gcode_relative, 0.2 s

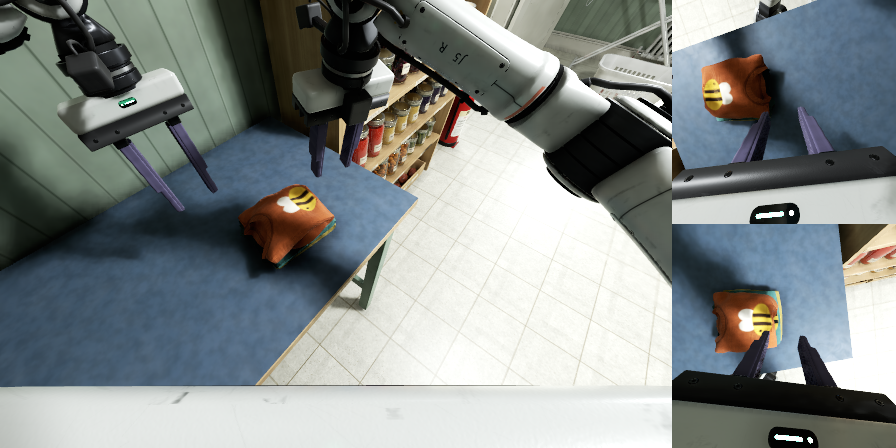R 507 8 162, 11 13 -99, 50 -86 -5, 49. L 434 235 162, -14 -17 -98, -67 74 -3, 48. Base. Head 0 54. Camera 143 0 480, 58 0 -81, 0 -100 0

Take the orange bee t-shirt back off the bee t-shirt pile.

T1 G91 G1 X-8.9 Y5.1 Z-1.2 A0.0 B-0.4 C0.4 S49.3
T2 G91 G1 X3.3 Y-2.4 Z-1.0 A-0.2 B0.3 C0.0 S48.1
